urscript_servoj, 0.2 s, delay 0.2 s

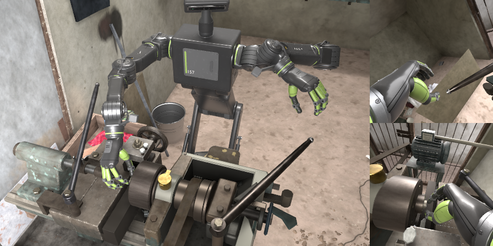R joints 98 6 -92 32 -88 52 -134, 745 -36 1105, 6 46 -88, 99 -17 -2, 26, tips 15 29 124, 21 62 126, 4 78 125, -12 92 122, -27 92 108. L joints 139 65 -108 110 51 -116 81, 441 468 1274, 18 38 -91, -40 -81 -42, 47, tips 15 -16 124, 21 -77 125, 3 -78 125, -12 -79 122, -27 -80 109. Torso joints 438. Camera 1326 412 1940, -70 -29 -66, -35 94 -4
servoj([1.7102, 0.1121, -1.5978, 0.5654, -1.5356, 0.9115, -2.3334]) # right
rq_move(185) # right
set_thumb([0.015, 0.029, 0.124]) # right
set_index([0.021, 0.062, 0.126]) # right
set_middle([0.004, 0.078, 0.125]) # right
set_ring([-0.012, 0.092, 0.122]) # right
set_little([-0.027, 0.092, 0.108]) # right
servoj([2.4245, 1.1371, -1.8794, 1.9151, 0.8910, -2.0222, 1.4218]) # left
rq_move(131) # left
set_thumb([0.015, -0.016, 0.124]) # left
set_index([0.021, -0.077, 0.125]) # left
set_middle([0.003, -0.078, 0.125]) # left
set_ring([-0.012, -0.079, 0.122]) # left
set_little([-0.027, -0.080, 0.109]) # left
set_torso([0.438])

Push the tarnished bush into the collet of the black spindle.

servoj([1.7087, 0.1017, -1.5961, 0.5508, -1.5340, 0.9116, -2.3384]) # right
rq_move(186) # right
set_middle([0.004, 0.077, 0.125]) # right
set_ring([-0.013, 0.091, 0.122]) # right
set_little([-0.028, 0.091, 0.108]) # right
set_thumb([0.016, -0.016, 0.124]) # left
set_index([0.021, -0.078, 0.125]) # left
set_ring([-0.012, -0.078, 0.122]) # left
set_little([-0.028, -0.080, 0.109]) # left
